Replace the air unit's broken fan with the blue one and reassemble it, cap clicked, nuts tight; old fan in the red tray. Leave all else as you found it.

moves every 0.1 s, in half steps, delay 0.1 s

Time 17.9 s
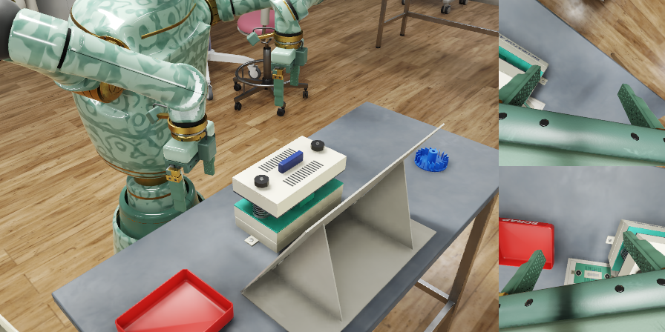C535 R475642431499600500539501592110e412554417 L525636520500600501539500592110e547587588

hold
B501502495
B504509483
B509518466
B513526451
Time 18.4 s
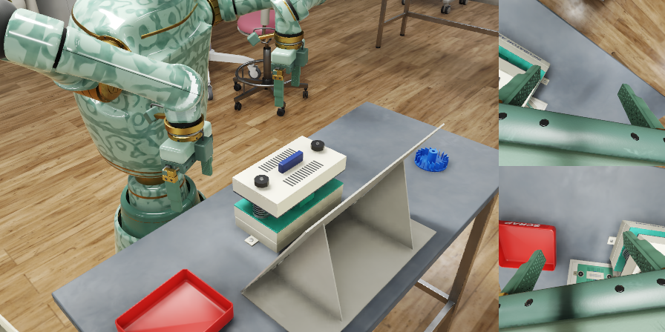C535 R473642431499600500542501591110e411554419 L526636518500600501542499591110e549587587

R503498503 L503500503 B516531439
B519534432
B520536430
B518535433
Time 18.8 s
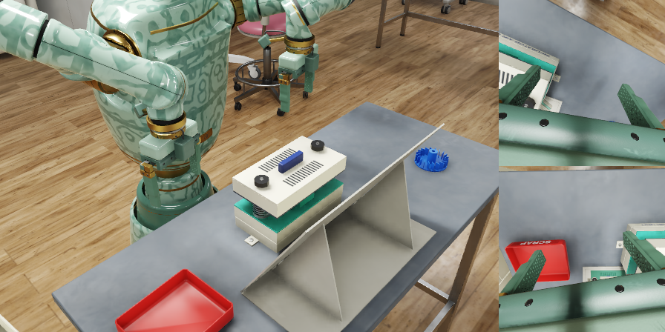C535 R464642433499600500557501582110e401554431 L532636510500600501557500582110e565587574

B516531440
B513524452
B509517467
B504508484
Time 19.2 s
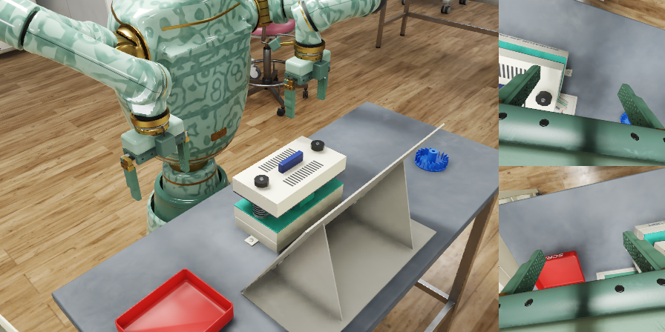C535 R457642437499600500570501571110e394554446 L536636502500600501570500571110e580587558

hold
hold
R497500500
hold
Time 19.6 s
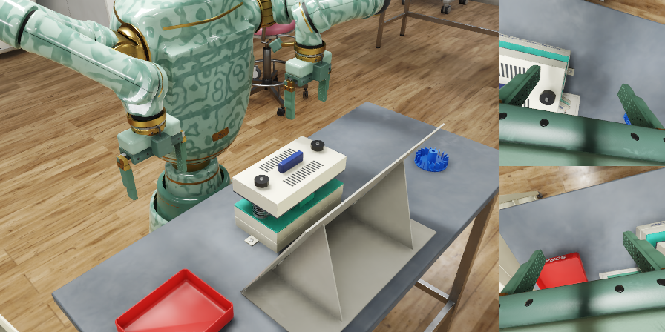C535 R456642437499600500571501570110e393554449 L536636501500600501571500570110e582587556

hold
hold
hold
R500500500500502500500
R499498499500506500500
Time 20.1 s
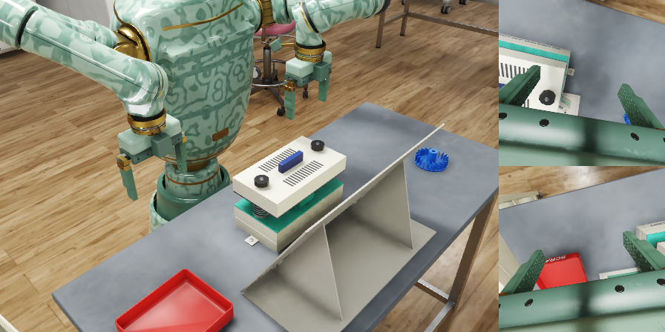C535 R456642437499600500571501570110e393554449 L536636501500600501571500570110e582587556

R496496496500512497500
R495496494500520497500
R495496491500526497500e482512501
R492496488502534496500e476518501
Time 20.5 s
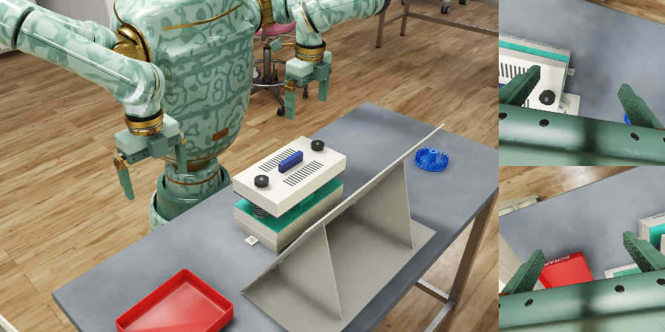C535 R455642436500600500578500562110e391554449 L536636501500600501571500570110e582587556

R490494487502542493500e472522502
R489494486502548493500e470522503
R489496486504554493500e470526503
R491496484507560493500e469532502
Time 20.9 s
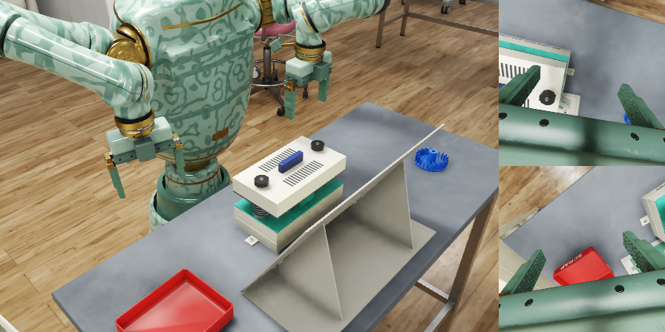C535 R453641433505600501594495534110e386559450 L536636501500600501571500570110e582587556

R491496484509566492500e469536502
R491498484509572492500e467542500
R493502487512574492500e469546499
R497504489517578492500e472552496
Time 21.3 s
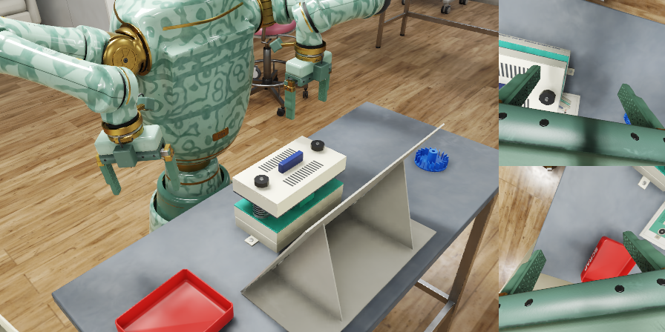C535 R451640430512599502598488485110e379566450 L536636501500600501571500570110e582587556

R499506490520580492500e476554495
R503508492523582492500e478558494
R509510495526584495500e486560488
R514510495530586497500e492566486
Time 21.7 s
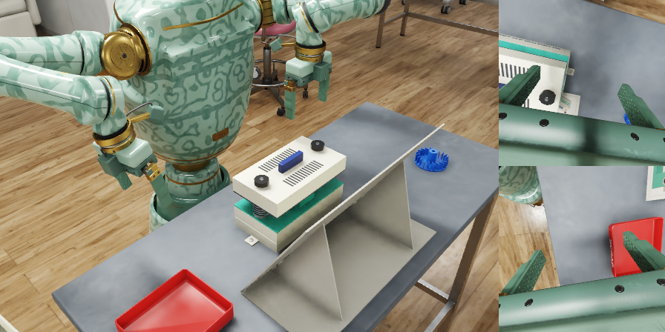C535 R452642428521597508572490431110e373578449 L536636501500600501571500570110e582587556

R521512499533586500500e498566483
R528510501534584501500e503566480
R532510505537582504500e513564476
R539508507538580505500
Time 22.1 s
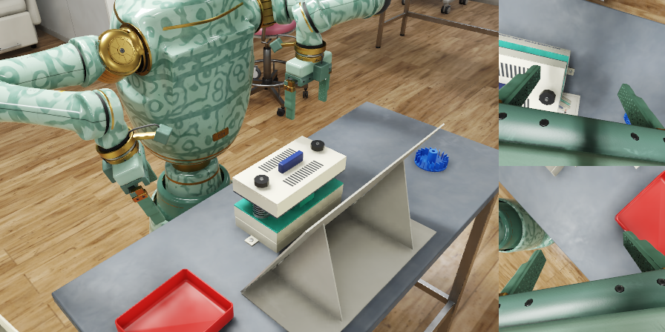C535 R457644428529595515518510402110e373591446 L536636501500600501571500570110e582587556

R545508510539580510500
R549504511538578514500e539550469
R553500516538574517500e546540467
R558494517536572521500e553534466
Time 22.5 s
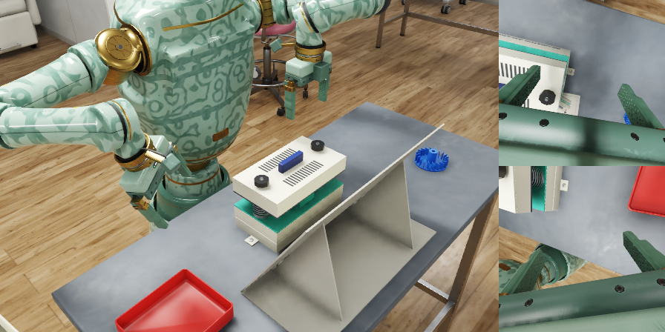C535 R466646430532592523462535415110e379604440 L536636501500600501571500570110e582587556

R559494519535570522500e559528466
R559490519530568526500e565518466
R557486520527566529500e566510468
R556482521523564530500e569500471
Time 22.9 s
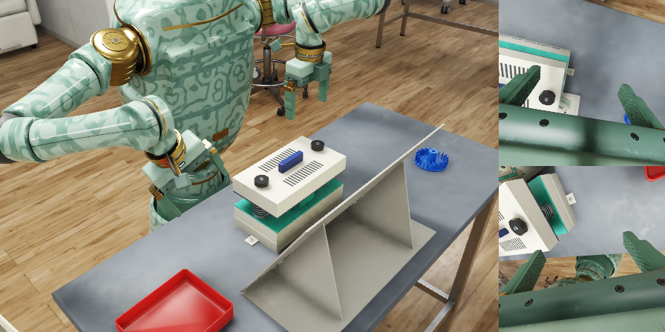C535 R479645433529591529420540455110e392609432 L536636501500600501571500570110e582587556

R553482521519564532500e569494474
R550478521515562530500e571486477
R548478521510560531500e567480481
R543476520506560530500e566474485
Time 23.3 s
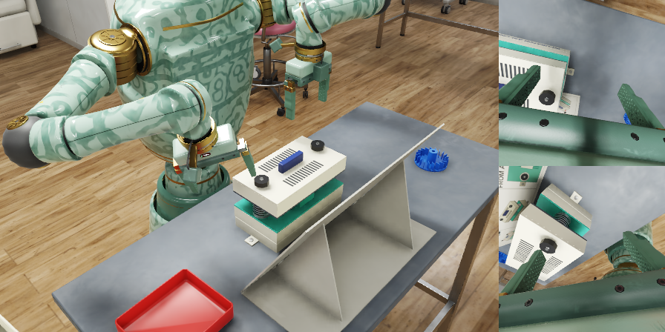C535 R490641438522593529403523500110e406608427 L536636501500600501571500570110e582587556

R539474518502558528500e563470488
R535474517499556525500e558466492
R532474516495554524500e555462494
R528474515494554522500e550462497
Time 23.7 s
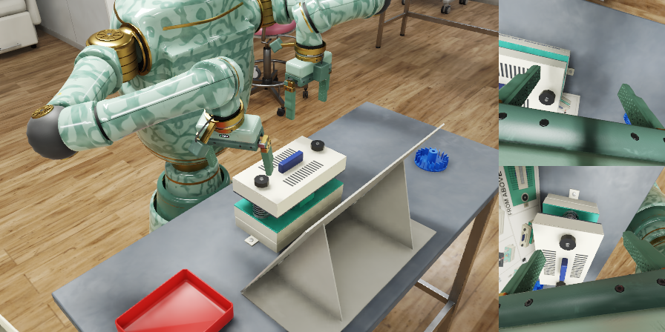C535 R498636441513597522409503541110e420602424 L536636500500600501571500570110e582587556

R525476512491550520500e547462500
R521476508491546517500e541462503
R518478508491544514500e535464505
R514480509490540512500e530470505
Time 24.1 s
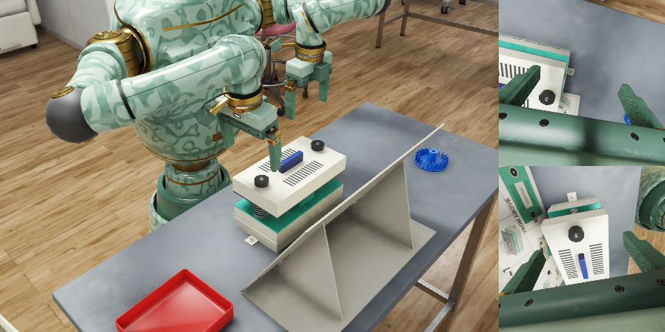C535 R503631443506599512429495571110e430594424 L536636501500600501571500570110e582587556

R513482507488534508500e528470506
R510484505490530507500e522474506
R507484502491526505500e517476506
R506488503493520504500e517480506
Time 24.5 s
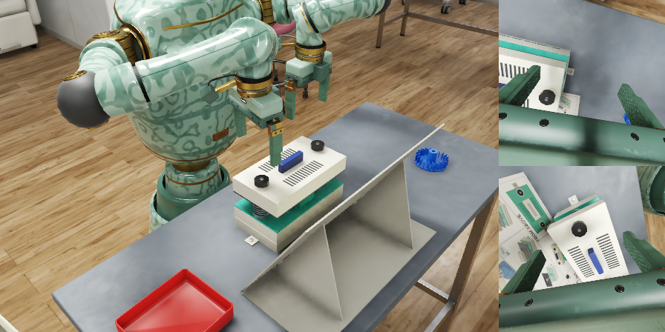C535 R506627444502600504449498586110e436588425 L536636501500600501571500570110e582587556

R504492502494514503500
R503494503497508503500
R499496501499504501500
R499498501
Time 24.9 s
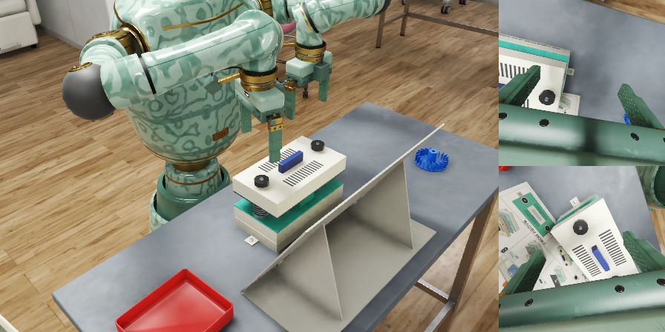C535 R507626444500600500457500591110e438585426 L536636501500600501571500570110e582587556

hold
hold
R500524500500500500469 L505502473500498500481
R500548500500500500460 L507504444500496500460
R499562499500500500460 L509506422500494500460
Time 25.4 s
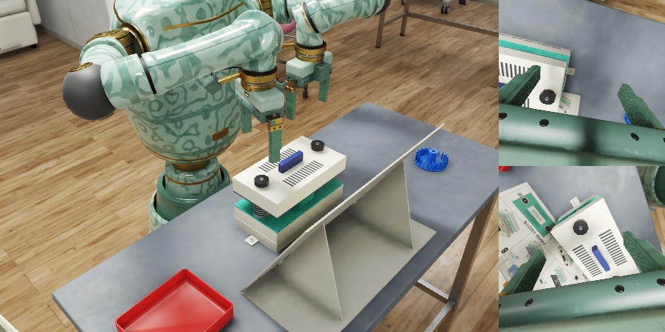C535 R507627444500600500458500591102e438586426 L537636499500600501571500571109e581586555

R499556501500500497476 L511504418499494499470
R500534503 L511504424497494500500
R500510503500500500500 L509504434497496500500
L505502459
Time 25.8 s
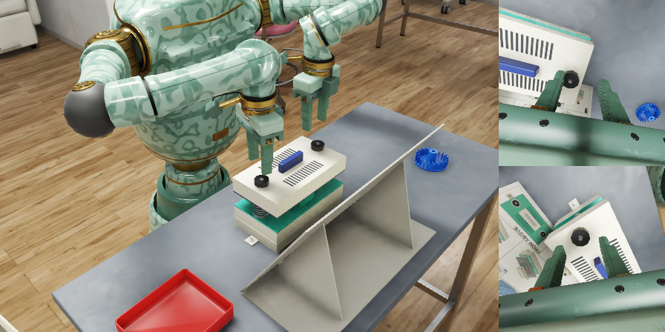C535 R507638444501600500458500591047e438592425 L539637482500600501568500574048e575586544

R499498501
hold
hold
hold
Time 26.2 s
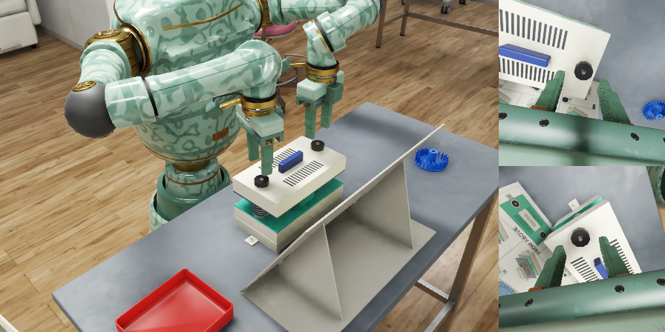C535 R507638444500600500458500591047e438592425 L540638477500600500567500574048e573586541

hold
R501528499 L503528503
R504554496 L506554503500498500500
R503556494 L506558503
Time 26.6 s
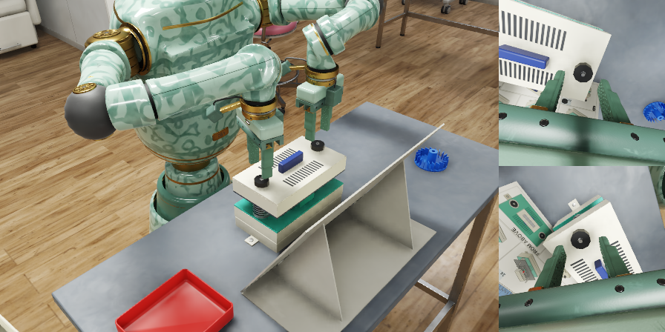C535 R507642444500600500458500591047e438593425 L540642477500600500567500574048e573587541

R501536499 L503540500
R499516501 L499520501
Le500514497
hold
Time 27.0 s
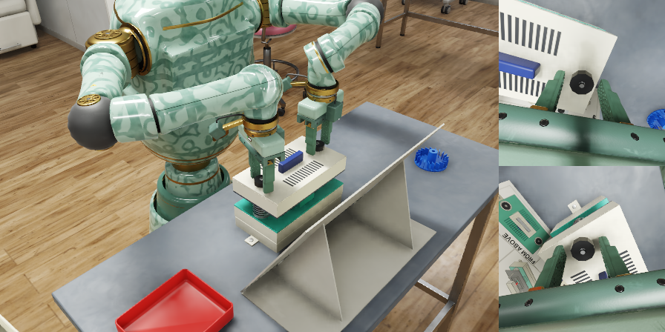C535 R507649444500600500458500591047e438598425 L540649477500600500566500575048e574593541

R500500500500500500460 L501500501500500500460
R499498501500500500460 L500498503500500500460
R499498501500500500463 L499498501500500500460
L500498503500500500490
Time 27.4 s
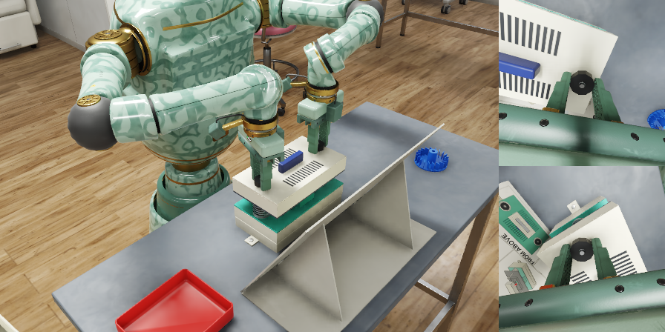C535 R507649444500600500458500591029e438598425 L540649477500600500567500575031e575594541

L500498503500500500490
L500498503500500500490
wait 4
R501498499499452499500 L500498503500454500500
R501498499499406499500 L500498503501408501500
R500498500499384499500 L500498503501384501500
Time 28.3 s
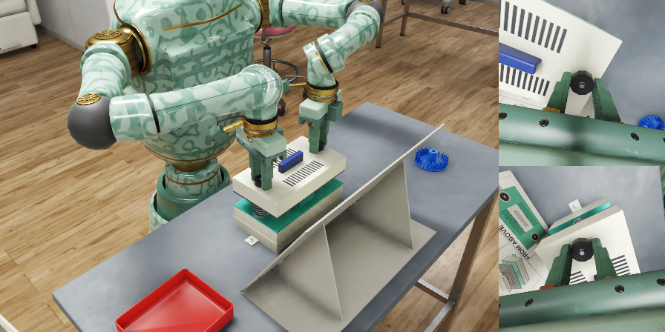C535 R507649444500600501439499579029e438598425 L541649477500600500550500587031e575595541

R500498500497382497500 L499498501501382501500
R500498500497382497500 L499498501500384500500e499528496
R500498500499384499500 L499500501500384500500
R500498500499384499500 L499500501501384501500
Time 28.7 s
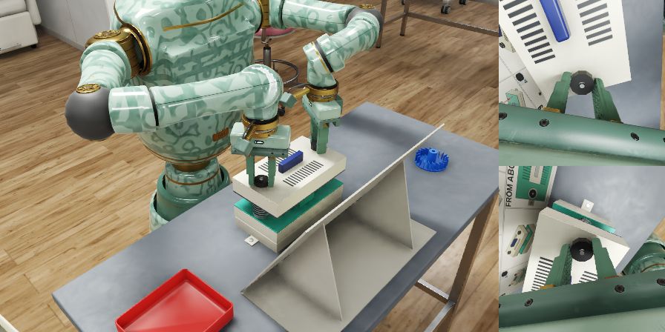C535 R507649444499600500400499507029e438594425 L541649477500600500468500595031e575599541

R500498500499384499500 L499500501500384503500
R500498500499384499500 L500500500499384501500e496532498
R500498500500384497500 L500500500501384501500
R500498500500384497500 L500500500501384501500
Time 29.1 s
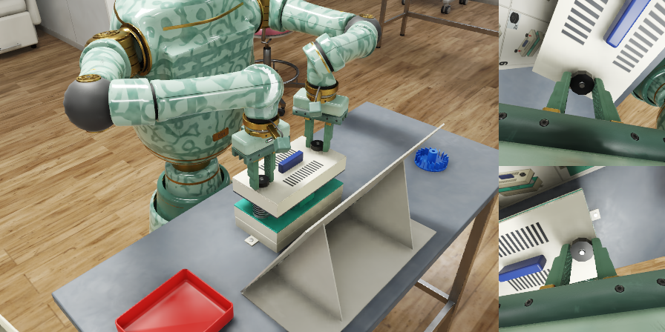C535 R507649444499600500428499430029e438590425 L540649478500600500408500539031e574605540

R500498500499384499500 L500500500500384500500e499508499
R499498499499384499500 L501500499500382500500e500500500
R499498499499384499500 L501500499499382501500e501500501
R499498499499384499500 L503500500499384501500e501500501
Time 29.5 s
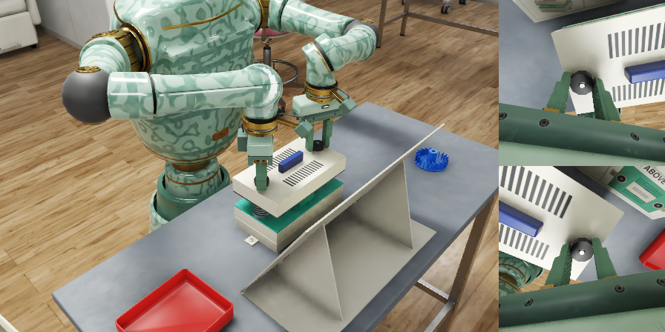C535 R507649444500600500504500400029e438586426 L540649478500600500410500457031e573607540

R499498499499384499500 L503500500500384500500
R499498499499384499500 L503500500500384500500e501502501
R499498499499384499500 L503500500499384501500e503496503
R499498499499384499500 L504500502500384500500e503494503
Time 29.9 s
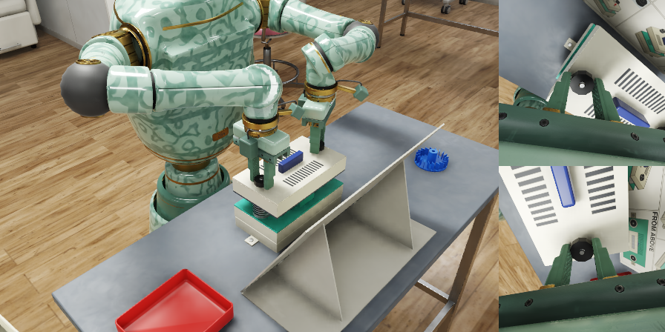C535 R507649444500600500577501436029e438583427 L540649477500600500471500404031e573608540

R499498499499384499500 L504500502500384500500e503500503
R499498499499384499500 L504500502500384500500e501502501
R500498497497384497500 L504500502500382500500e503500503
R500498497497384497500 L503500503500382500500e503496503
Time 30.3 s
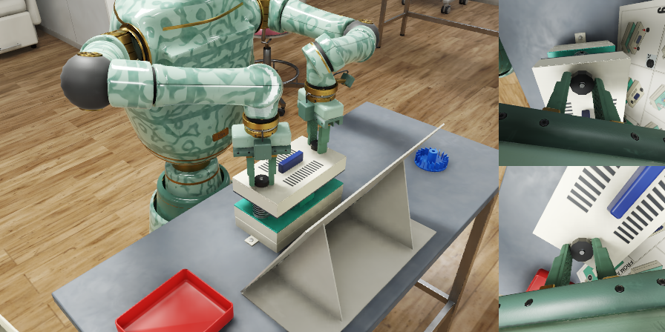C535 R507649444499600500599501515029e439580427 L540649477500600500552500415031e573608540

R500498497500390497500 L503500503500388500500
R500498497500412497500 L503500503501412501500
R501498499499440499500 L501500504501440501500
R501498499499470499500 L501500504501470501500
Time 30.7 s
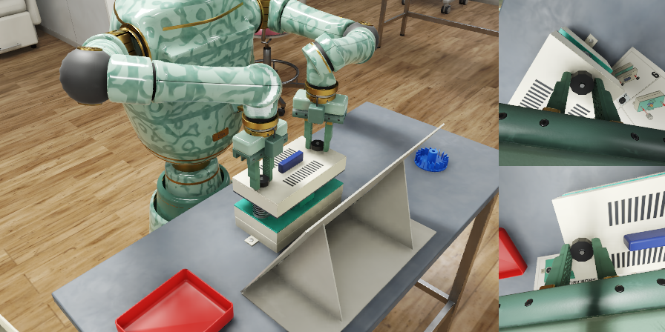C535 R507649444500600500565501576029e439578428 L540649477500600499595500470031e573609540

hold
hold
R501500499500500500517 L501500504501500501515
hold
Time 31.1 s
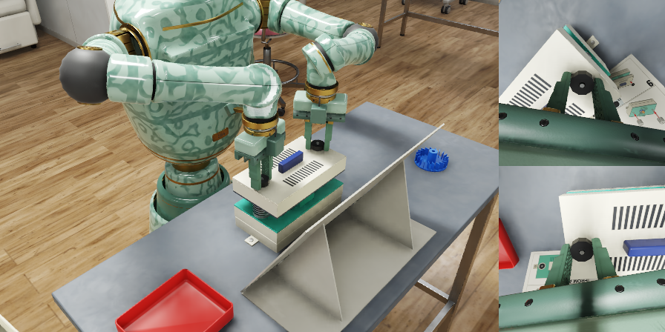C535 R507649444500600500558500581033e439578428 L540649477500600499598500478031e573610540

hold
R499498501
R497498500499508499500 L499498501500508500500
R499498501500546500500 L499500499499548499500
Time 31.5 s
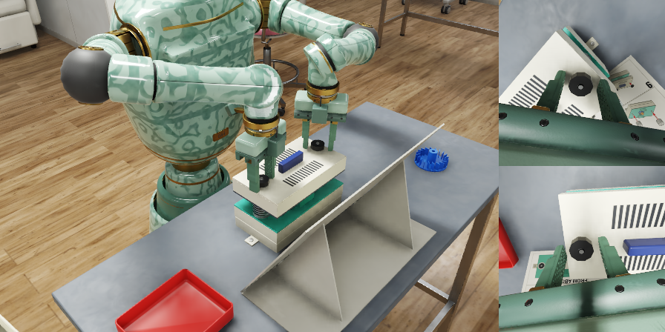C535 R507649444500600500559500581046e439578428 L540649477499600500598501478046e573610540

R499498501501590499500 L499500499499590499500
R499498501500612500500 L499498499500612500500
R499500501500616500500e499504499 L497498500500614500500
R501500501500616500500 L499498501499614499500
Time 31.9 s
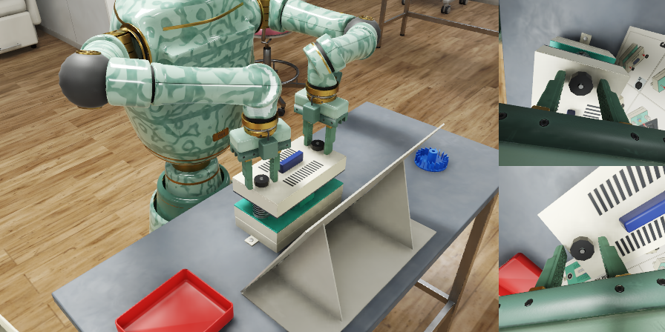C535 R507649444500600500595500530046e438580428 L540649477500600500565500424046e574606540

R500498500500614500500 L501498501499616499500
R499498501501614499500 L500498500500616500500
R499500501501616499500 L500498500500616500500
R499500501500616500500 L499498501499616499500
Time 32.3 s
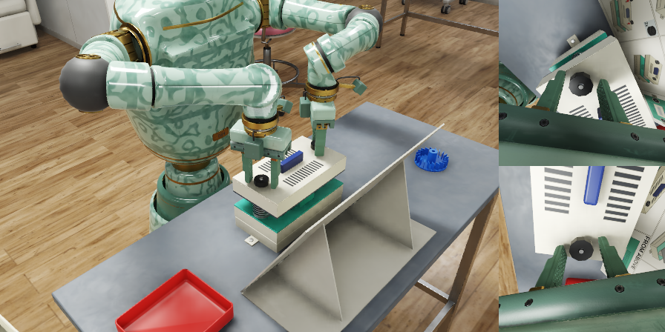C535 R507649444500600500587500450046e438581427 L540649477500600500487500401046e574599541

R500498500500616500500 L500498503499614499500
R500498500500616500500 L499498501500614500500
R499500499500616500500 L500498500500616500500
R499500501501616499500 L500498500499616499500
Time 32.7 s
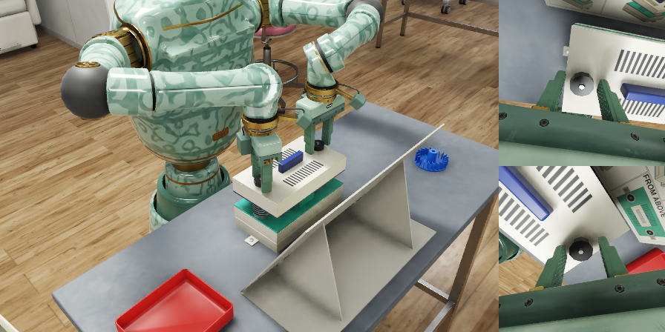C535 R507649444500600499520499402046e438584426 L540649477500600500418500443046e574594541

R499500501501616499500 L499498501499616499500e500484503
R500498503501614501500 L499498501500616500500
R500498500501614501500 L500500500500616500500
R500500500500616500500 L501498501500614500500
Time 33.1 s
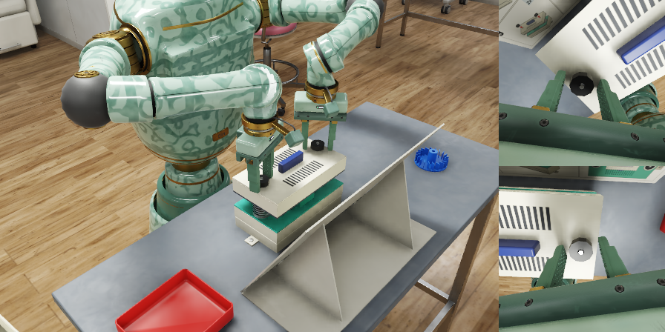C535 R507649444500600500441500419046e437588426 L540649477500600500403500523046e574590541

R499500501500616500500 L499498501499614499500
R500498503500616500500 L499498501499616499500
R500498500500616500500 L499500501501616499500
R499500501501616501500e501514499 L500498500501616499500
